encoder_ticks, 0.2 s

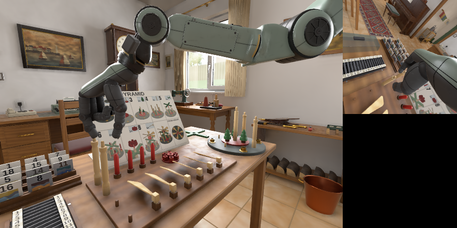R joints -74 44 55 -9 -64 16, 302 743 174, -1 -1 -100, 50 86 -1, 22, tips 19 27 149, 20 85 150, 8 53 89, -13 48 80. Torso joints 696. Camera -105 724 273, 92 -35 -16, -35 -94 -1
1204,2551,2676,1941,1317,2228,22,19,27,149,20,85,150,8,53,89,-13,48,80,696

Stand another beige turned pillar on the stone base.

1202,2559,2658,1937,1332,2233,22,19,27,149,20,85,150,8,53,89,-14,49,79,696
